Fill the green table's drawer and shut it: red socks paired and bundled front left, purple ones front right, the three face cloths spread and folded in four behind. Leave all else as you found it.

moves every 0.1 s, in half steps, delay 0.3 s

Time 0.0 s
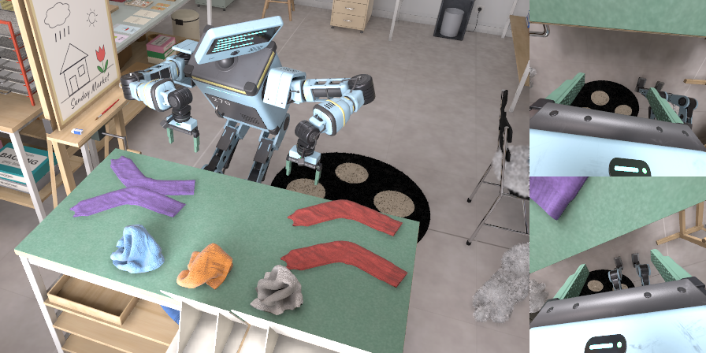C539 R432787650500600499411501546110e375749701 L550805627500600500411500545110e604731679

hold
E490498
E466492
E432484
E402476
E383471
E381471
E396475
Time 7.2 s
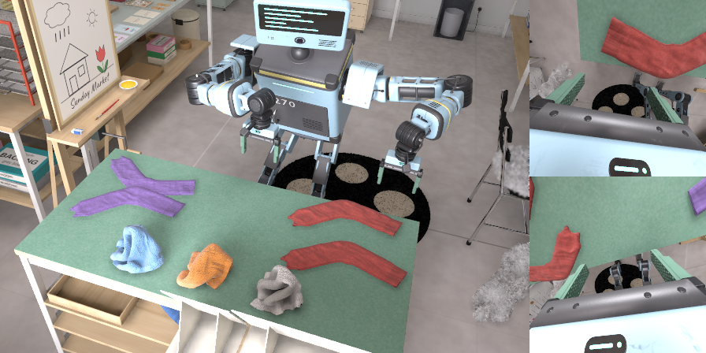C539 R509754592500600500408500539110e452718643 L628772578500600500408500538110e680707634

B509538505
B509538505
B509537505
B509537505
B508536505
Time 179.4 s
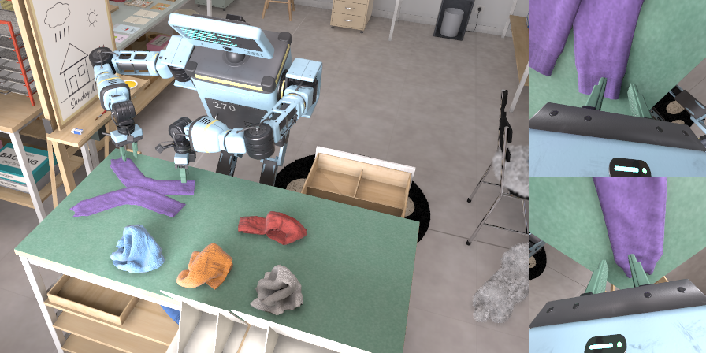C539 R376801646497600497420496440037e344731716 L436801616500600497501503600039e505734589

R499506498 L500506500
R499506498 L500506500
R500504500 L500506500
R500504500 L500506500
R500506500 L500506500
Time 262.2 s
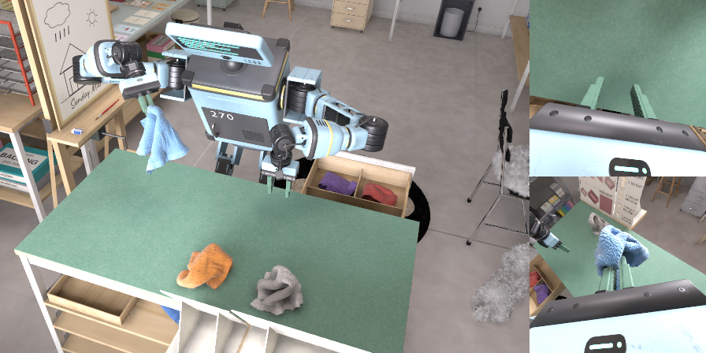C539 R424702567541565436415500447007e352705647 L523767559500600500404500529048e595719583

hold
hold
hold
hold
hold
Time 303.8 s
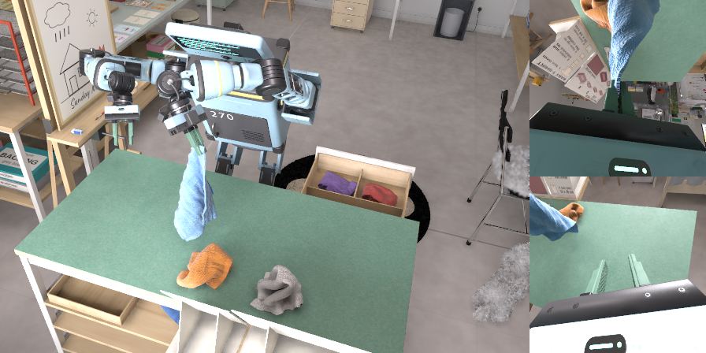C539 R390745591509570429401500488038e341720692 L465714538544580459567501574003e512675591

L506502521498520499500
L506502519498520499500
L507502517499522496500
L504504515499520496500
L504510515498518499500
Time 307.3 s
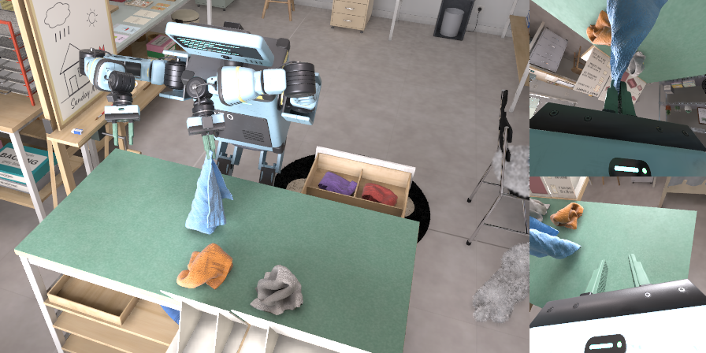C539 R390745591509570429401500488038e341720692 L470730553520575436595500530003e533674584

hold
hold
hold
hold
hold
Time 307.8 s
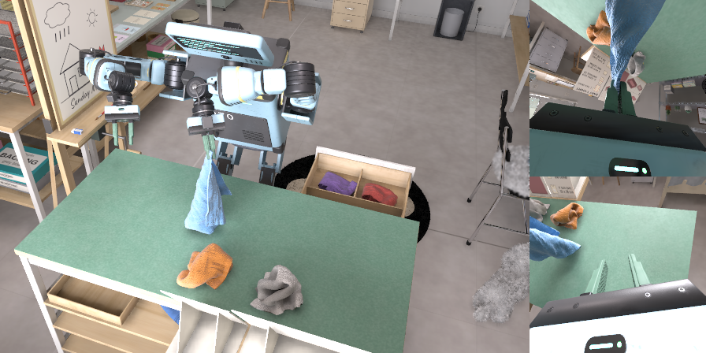C539 R390745591509570429401500488038e341720692 L470730553520575436595500530003e533674584

hold
hold
hold
hold
hold
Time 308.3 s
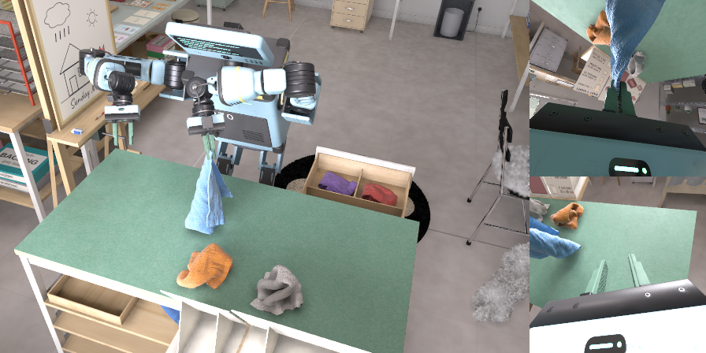C539 R390745591509570429401500488038e341720692 L470730553520575436595500530003e533674584

hold
hold
hold
hold
hold
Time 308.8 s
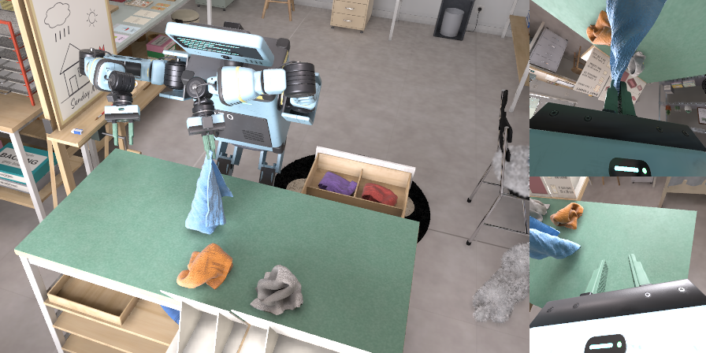C539 R390745591509570429401500488038e341720692 L470730553520575436595500530003e533674584

hold
hold
hold
hold
hold
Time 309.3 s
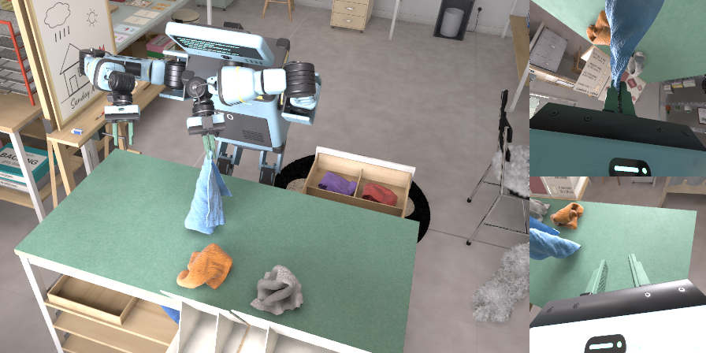C539 R390745591509570429401500488038e341720692 L470730553520575436595500530003e533674584

hold
hold
hold
hold
hold
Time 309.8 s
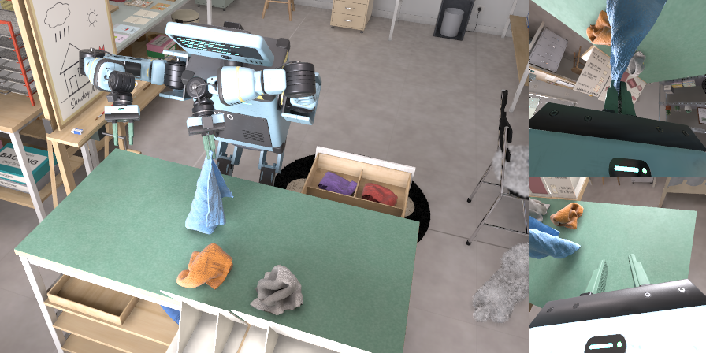C539 R390745591509570429401500488038e341720692 L470730553520575436595500530003e533674584

hold
hold
hold
L499498498500506500500
L499496496500512500500
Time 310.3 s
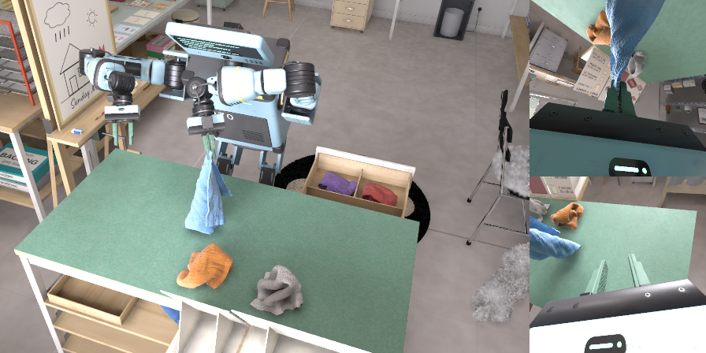C539 R390745591509570429401500488038e341720692 L470730553520575436595500530003e533674584

L501494496500518500500
L500494494500524500500
L498494494500526500500e532512489
L498494494500526500500e532524480
L498494494500526500500
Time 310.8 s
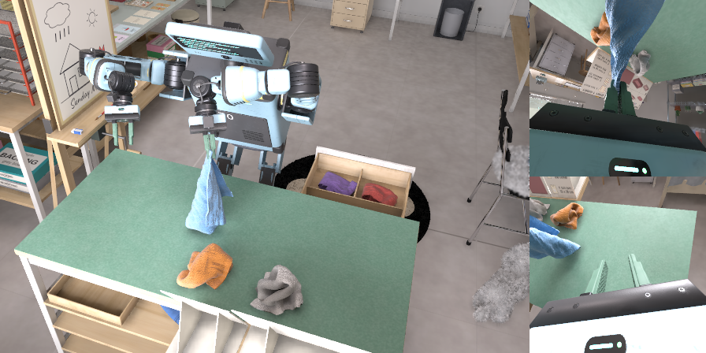C539 R390745591509570429401500488038e341720692 L470729552513575435598500520003e536674583

L498494494500526500500
L498496494500526500500e532522487
L498496494500526500500e532534480
L498496494500526500500
L498496494498526501500
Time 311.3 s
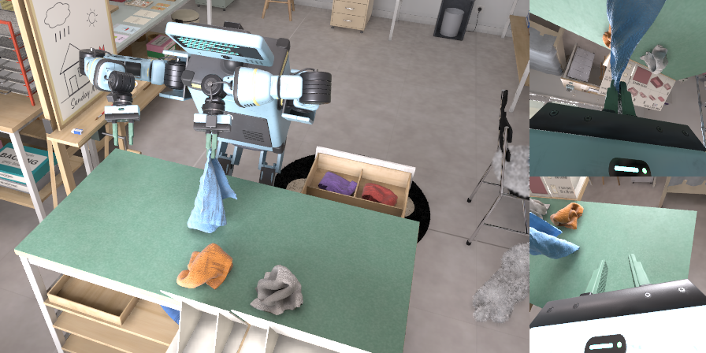C539 R390745591509570429401500488038e341720692 L469727551497574433600500495003e546678580

L499496496498526501500
L499498496499526498500
L499498496501526498500
L498498494500526500500
L498498494500526500500
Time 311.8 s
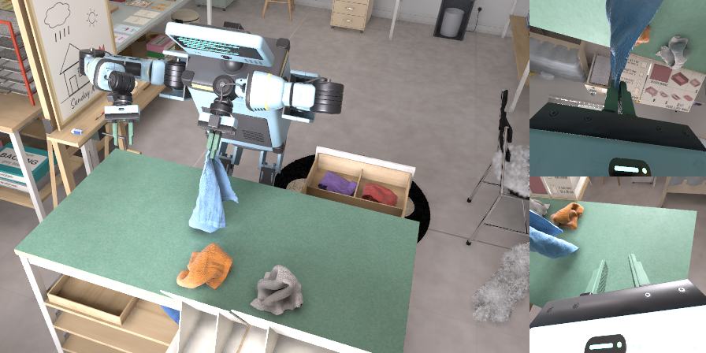C539 R390745591509570429401500488038e341720692 L469726550482574435596500473003e555685577

L499500496500526500500
L499500496500526500500
L499500496500526500500
L498500494500526500500
L498500494502526499500
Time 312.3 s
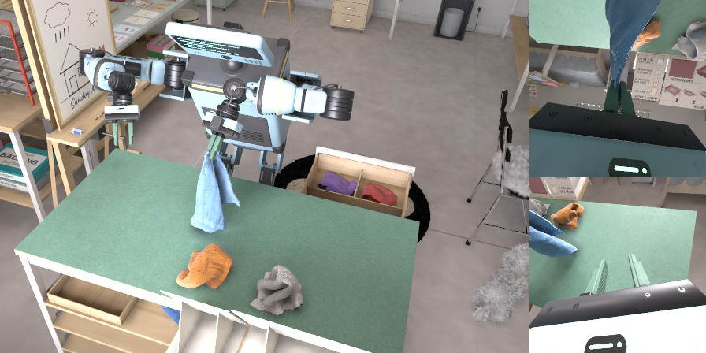C539 R390745591509570429401500488038e341720692 L468726548467574441587499450003e563689576

L498502494502526499500
L498502494500526500500
L498502494500526500500e517512501
L499502496500526500500
L499502496500526500500
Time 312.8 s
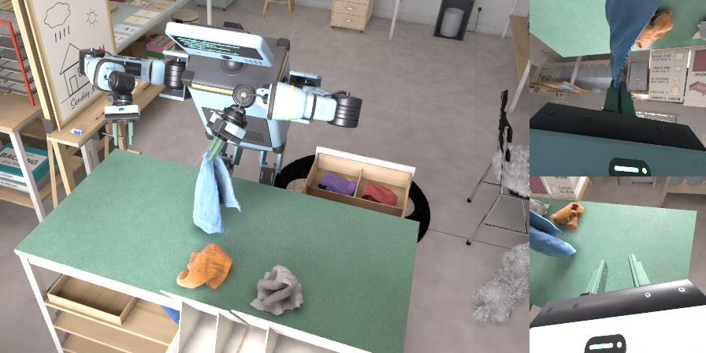C539 R390745591509570429401500488038e341720692 L468726547454574452572500430003e569694575

L499504496500526500500
L498504501500524500500
L499504502500520500500
L500508500502514499500
L500512500
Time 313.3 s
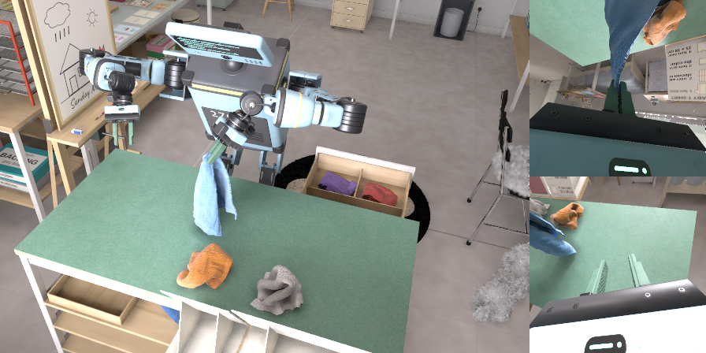C539 R390745591509570429401500488038e341720692 L468727546442574466551500414003e573699575

L500518500500502500500
L500520500500502500500
L500524500500504500500
L500526500
L500522500
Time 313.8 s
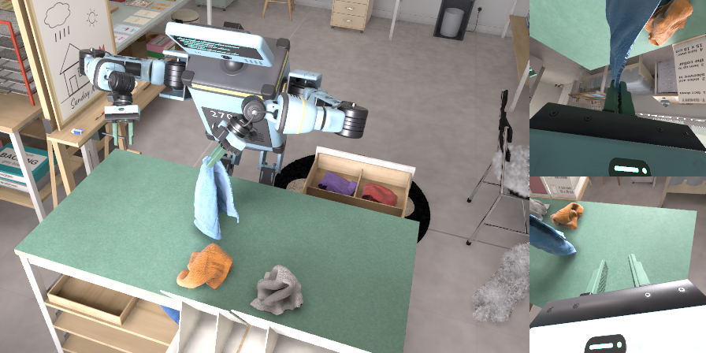C539 R390745591509570429401500488038e341720692 L468730546440574471543500410003e575703575

L500516500500502500500
hold
hold
L500500500
hold
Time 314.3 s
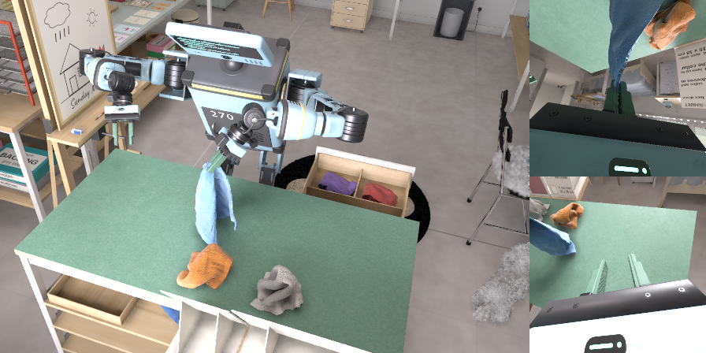C539 R390745591509570429401500488038e341720692 L468736546439574472541500409003e575706574

hold
hold
hold
hold
hold
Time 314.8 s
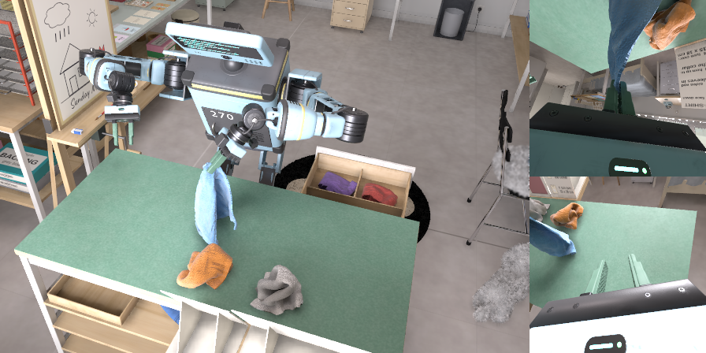C539 R390745591509570429401500488038e341720692 L468736546439574472541500409003e575706574

hold
hold
hold
hold
hold
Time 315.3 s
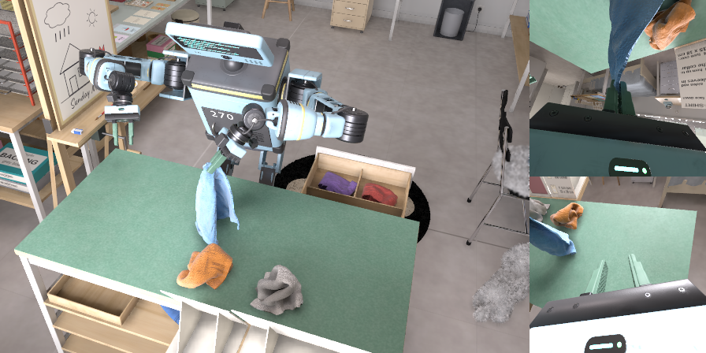C539 R390745591509570429401500488038e341720692 L468736546439574472541500409003e575706574

hold
hold
hold
hold
hold
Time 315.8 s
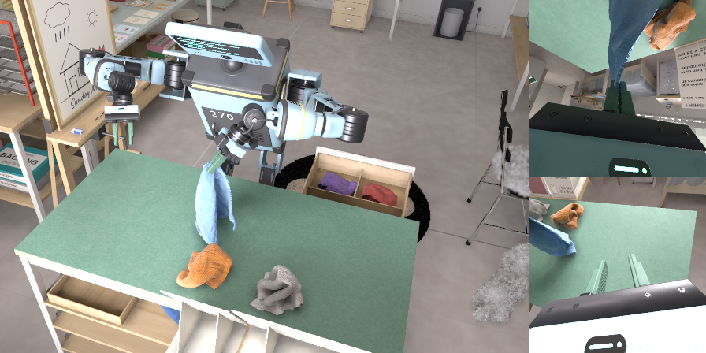C539 R390745591509570429401500488038e341720692 L468736546439574472541500409003e575706574

hold
hold
R510508493498496499500 L500498500
R523516485495490497500 L500496500
R538524479493486496500 L500494500
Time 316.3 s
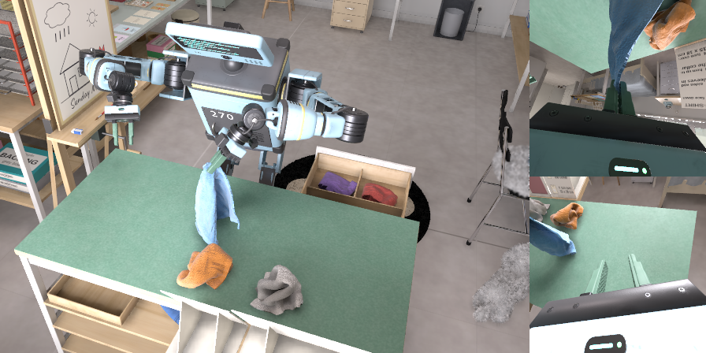C539 R390745591509570429401500488038e341720692 L468736546439574472541500409003e575706574

R549530473488484495500 L500494500
R552532472488482493500 L500492500e499490502
R552532470488482493500 L500492500
R550532471488482493500e498502463 L501492502
R550532473488482493500e502502462 L500492500
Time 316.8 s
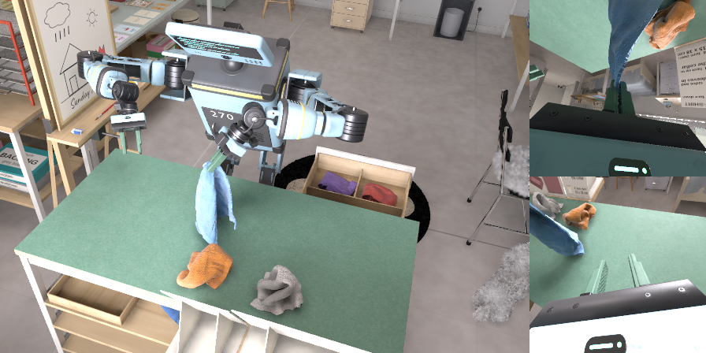C539 R400751586519565426403502476038e340720688 L468735546439574472541500409003e575706574

R550530473486482494500 L500492500
R550532473488482493500 L500492500
R550532471488482495500 L501492502
R550532471488482495500 L501494502
R550532473488482493500 L500492500
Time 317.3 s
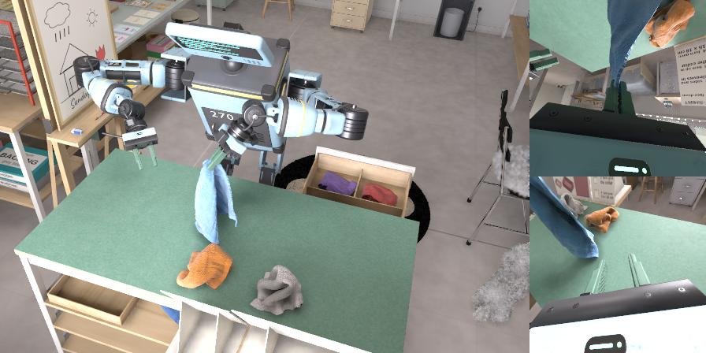C539 R413759579535555424408504461038e340722677 L468733546439574472541500409003e575704574

R550532473488482493500 L500492500
R550532473488482493500 L498492501
R549532473486482494500 L500492500
R549532475486482496500 L500492500
R549530475488482495500 L500492500
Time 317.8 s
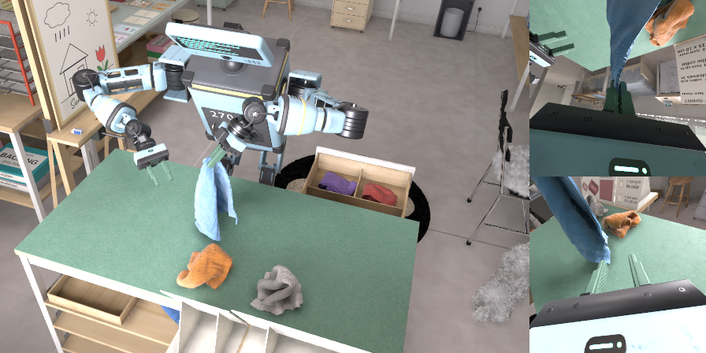C539 R429769571553543427418504443038e343729664 L468731546439574472541500409003e575703575

R539524478490486495500 L501494502
R527518486493490496500 L501496502
R515508494
L500498500
hold
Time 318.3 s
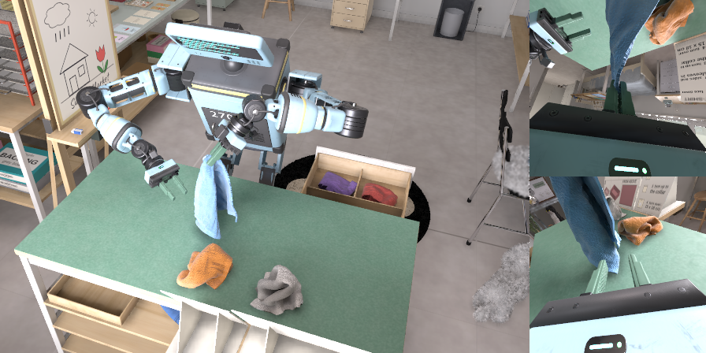C539 R440776564565533431427501431038e348741653 L468729546439574472541500409003e575702575

hold
hold
hold
hold
hold
hold
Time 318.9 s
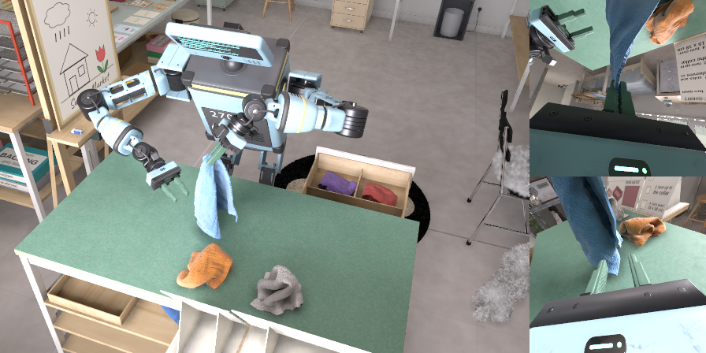C539 R442777564567531432429500430038e349743651 L468728546439574472541500409003e575702575

R502504493500498500500
R504506486501496502500
R511508480502496501500
R514510475502496501497
R516512475501494502500
R516512475501494502500
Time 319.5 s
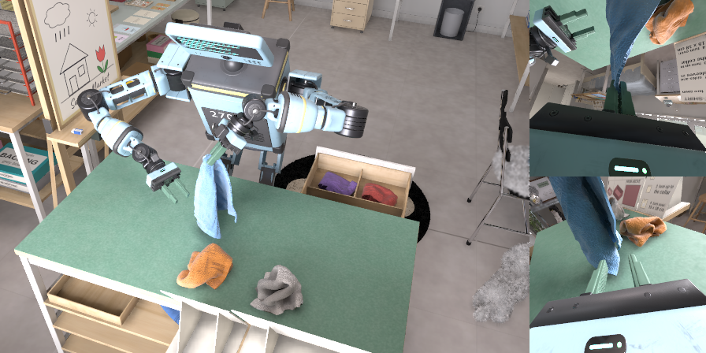C539 R443778562568532433430500429038e349742649 L468728546439574472541500409003e575702575

R516512475503494503500
R518512476503494503496
R520512475501494502500
R519514478501496502500
R519512480502498501500
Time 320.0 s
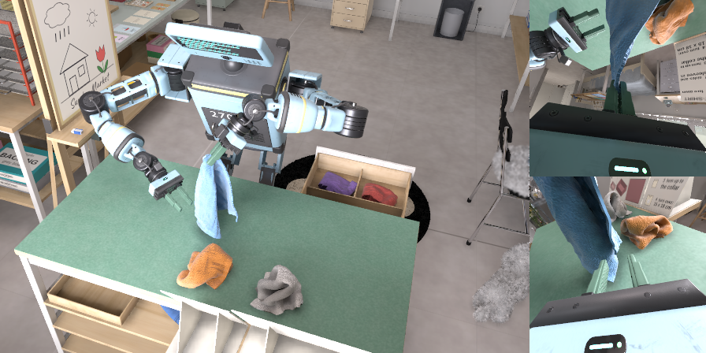C539 R447781555570534438434500425035e354739640 L468728546439574472541500409003e575702575

R521512479
R523512479
R523512479
R522512481
R522510483
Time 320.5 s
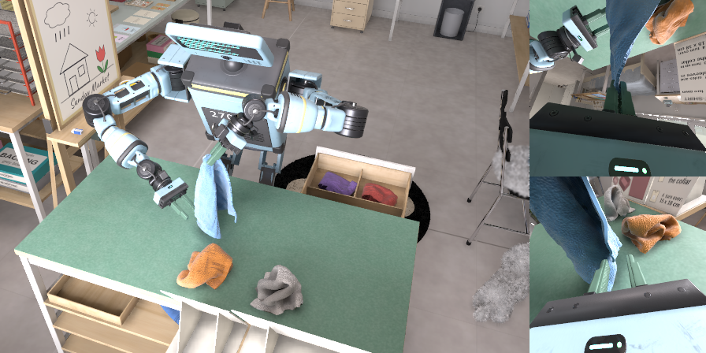C539 R452784550572536441436500423031e360738632 L468728546439574472541500409003e575702575

R519508486
R514506490
R507504496
hold
R500500500
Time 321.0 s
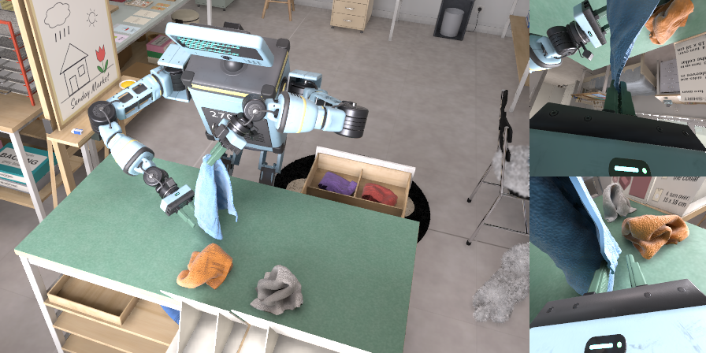C539 R459787545572536441436501423031e365741626 L468728546439574472541500409003e575702575

hold
hold
hold
hold
hold
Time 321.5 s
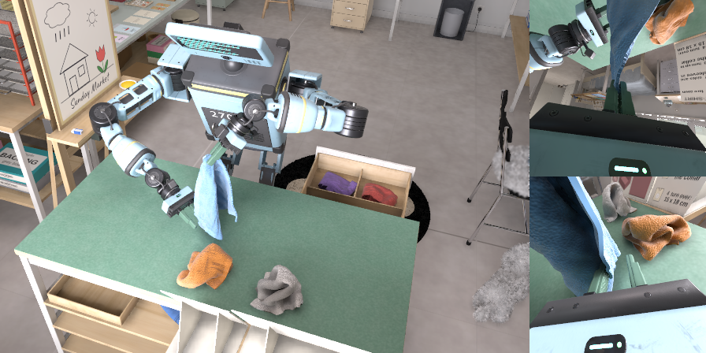C539 R460788544572536441436501423031e366742626 L468728546439574472541500409003e575702575

hold
hold
hold
hold
hold
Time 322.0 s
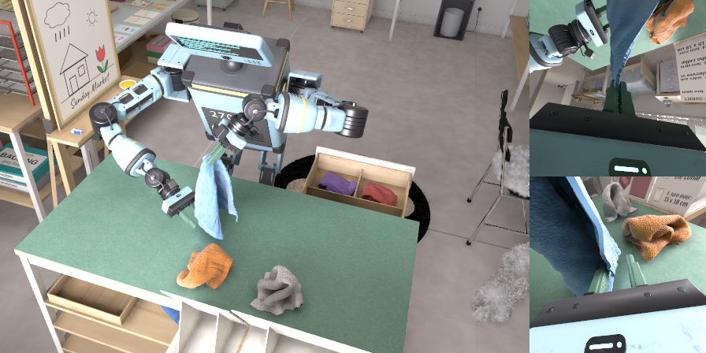C539 R460788544572536441436501423031e366742626 L468728546439574472541500409003e575702575

hold
hold
R500500500500498500485
hold
hold
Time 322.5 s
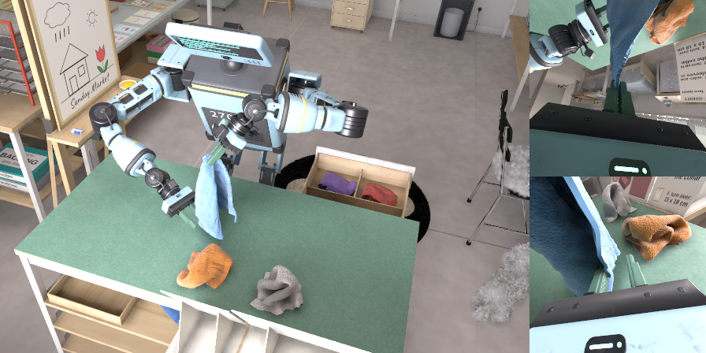C539 R460788544572536441436501423031e366742626 L468728546439574472541500409003e575702575

hold
R500500500500500500484
hold
hold
hold
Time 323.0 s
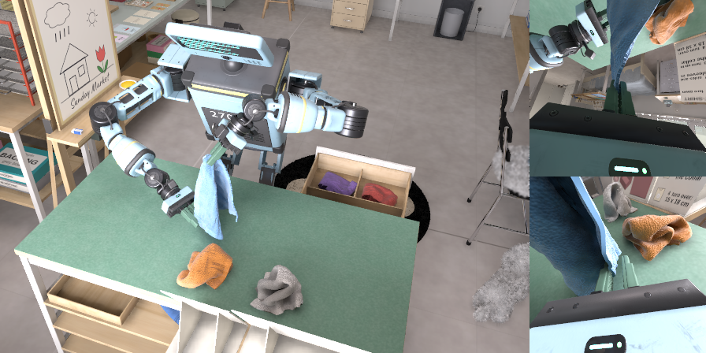C539 R460788544572536441437501422016e366741625 L468728546439574472541500409003e575702575

hold
hold
R487494506502498506500 L502500506
R471488515505496511500 L503500512
R455480525511492516500 L505500517500502500500
R446476530514488519500 L509502522500504500500
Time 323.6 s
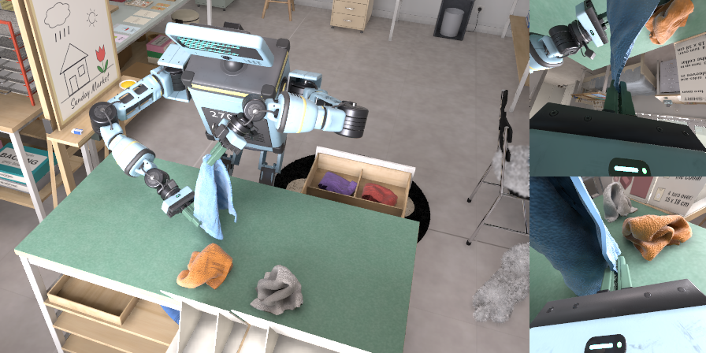C539 R460788544572536442437500422003e366741625 L468728546439574472541500409003e575702575

R442472531514486521500 L509502524
R444470531516486520500 L509502522500502500500
R448468530517488522500e543370506 L506500521500504500500e510494507
R454468528515488523500e537398514 L506502521
R462470526512486521500e520432519 L508502521500502500500
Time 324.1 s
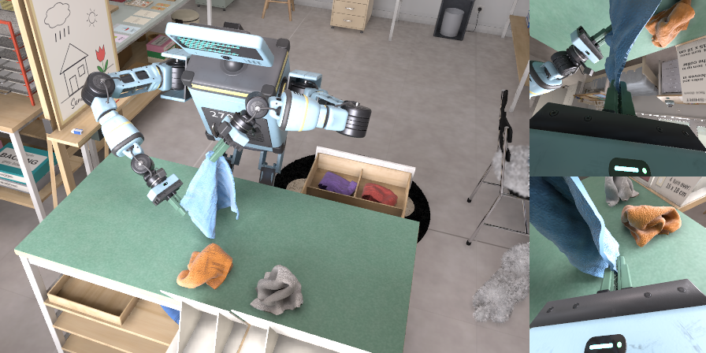C539 R448783550571551451444499417003e366712625 L469729551438574473540500408003e577703576

R467472524511486522500e507456523 L507502517499502502500
R467470524511488522500e501464525 L505500517
R466466526511486524500e503462526 L505500517500502500500
R466462526512486526500e507460525 L506498519500504500500
R468462526512486526500e512462521 L506502519
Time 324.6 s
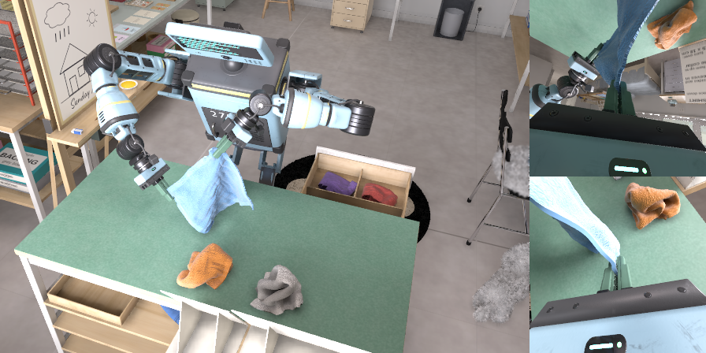C539 R435774558561572468455498411003e372688630 L471729557437573474538500407003e580702577

R471458523512486526500e516462520 L506502519
R474458524512486526500e520462517 L506500519498502501500
R478454525509486524500e520464517 L507500519499504502500
R482452524509486524500e514472519 L507502519
R483450526508488527500e509478518 L506504521
